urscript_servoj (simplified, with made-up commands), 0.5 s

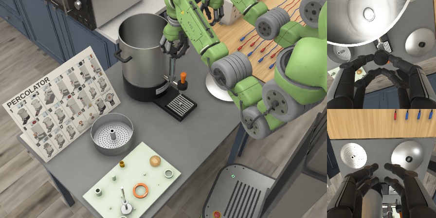R joints 23 -8 86 34 121 146 -67, 494 -370 270, 0 0 -100, -97 26 0, 12, tips 19 -14 146, 18 14 147, -18 14 147, -18 -14 146. L joints -30 16 80 17 61 -149 141, 519 -57 330, 0 0 -100, -64 -77 0, 28, tips 19 20 146, 18 -23 146, -18 -4 146, -18 6 145. Torso joints 821. Base. Camera 137 813 1256, 26 -53 -81, -89 -45 1
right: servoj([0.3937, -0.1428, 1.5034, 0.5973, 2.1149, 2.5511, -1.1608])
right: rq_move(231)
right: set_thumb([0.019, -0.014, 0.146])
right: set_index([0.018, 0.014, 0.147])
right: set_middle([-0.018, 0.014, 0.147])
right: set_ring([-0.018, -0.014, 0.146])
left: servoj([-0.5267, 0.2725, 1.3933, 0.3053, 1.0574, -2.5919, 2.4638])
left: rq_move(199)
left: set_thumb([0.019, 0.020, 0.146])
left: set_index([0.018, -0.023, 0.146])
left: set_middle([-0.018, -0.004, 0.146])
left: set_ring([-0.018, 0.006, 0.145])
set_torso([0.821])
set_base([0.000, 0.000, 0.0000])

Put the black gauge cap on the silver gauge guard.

right: servoj([0.3937, -0.1420, 1.5026, 0.5969, 2.1151, 2.5508, -1.1607])
left: servoj([-0.5145, 0.2777, 1.3347, 0.3805, 1.0974, -2.6384, 2.1201])
left: rq_move(229)
left: set_thumb([0.019, 0.004, 0.139])
left: set_index([0.018, 0.001, 0.136])
left: set_middle([-0.018, 0.018, 0.132])
left: set_ring([-0.018, -0.016, 0.133])
set_base([0.000, 0.000, -0.0001])
